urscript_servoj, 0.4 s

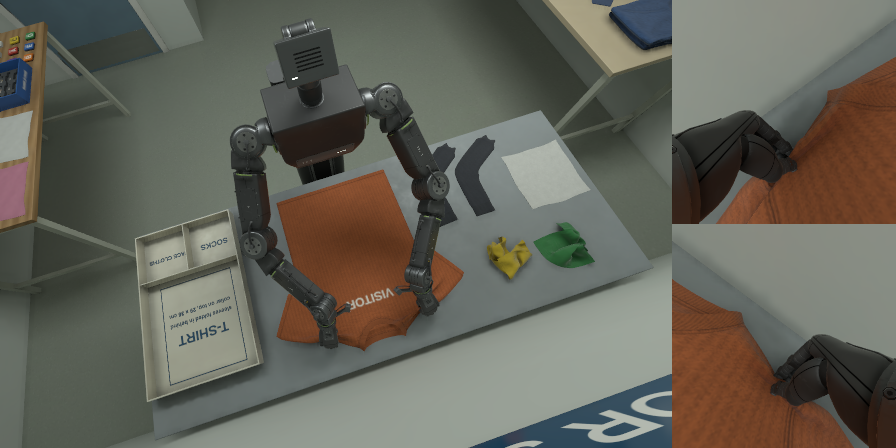R joints 53 20 -70 55 25 -52 61, 658 -163 14, 0 0 -100, 98 -21 0, 0, tips 12 29 105, 18 41 105, 3 42 106, -10 39 103, -23 40 92. L joints 52 21 -70 56 25 -51 60, 657 176 13, 0 0 -100, -98 -21 0, 0, tips 12 -29 104, 18 -42 105, 3 -41 105, -11 -39 103, -24 -40 92. Torso joints 794. Base. Camera 681 -79 1187, -35 4 -93, 30 95 -7
servoj([0.9219, 0.3423, -1.2208, 0.9607, 0.4324, -0.9093, 1.0590]) # right
rq_move(255) # right
set_thumb([0.012, 0.029, 0.105]) # right
set_index([0.018, 0.041, 0.105]) # right
set_middle([0.003, 0.042, 0.106]) # right
set_ring([-0.010, 0.039, 0.103]) # right
set_little([-0.023, 0.040, 0.092]) # right
servoj([0.9159, 0.3730, -1.2149, 0.9780, 0.4432, -0.8976, 1.0541]) # left
rq_move(255) # left
set_thumb([0.012, -0.029, 0.104]) # left
set_index([0.018, -0.042, 0.105]) # left
set_middle([0.003, -0.041, 0.105]) # left
set_ring([-0.011, -0.039, 0.103]) # left
set_little([-0.024, -0.040, 0.092]) # left
set_torso([0.794])
set_base([0.000, 0.000, 0.0000])

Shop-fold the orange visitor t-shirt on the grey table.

servoj([0.9250, 0.3549, -1.2172, 0.9896, 0.4357, -0.9301, 1.0592]) # right
set_thumb([0.019, 0.072, 0.076]) # right
set_index([0.015, 0.017, 0.091]) # right
set_middle([0.005, 0.029, 0.098]) # right
set_little([-0.024, 0.040, 0.092]) # right
servoj([0.9207, 0.3862, -1.2110, 1.0071, 0.4478, -0.9200, 1.0528]) # left
set_thumb([0.019, -0.072, 0.076]) # left
set_index([0.014, -0.016, 0.090]) # left
set_middle([0.005, -0.028, 0.098]) # left
set_ring([-0.010, -0.039, 0.102]) # left
